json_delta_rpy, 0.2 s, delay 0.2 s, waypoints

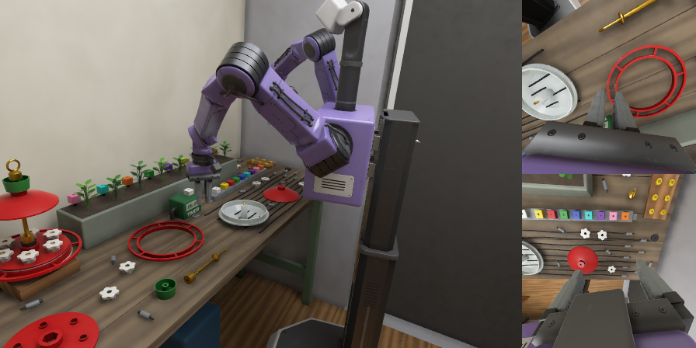R 380 -425 1099, 0 0 -100, 0 -100 0, 94. L 437 183 939, 0 0 -100, 75 66 0, 18. Base. Camera -5 1071 1381, 26 -91 -33, -95 -30 5

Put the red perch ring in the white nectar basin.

{"right": {"rotation": {"roll": -0.1, "pitch": 0.0, "yaw": 0.0}}, "left": {"position": {"x": -17.4, "y": 73.1, "z": -70.0}, "rotation": {"roll": 0.2, "pitch": 0.0, "yaw": -19.4}}}
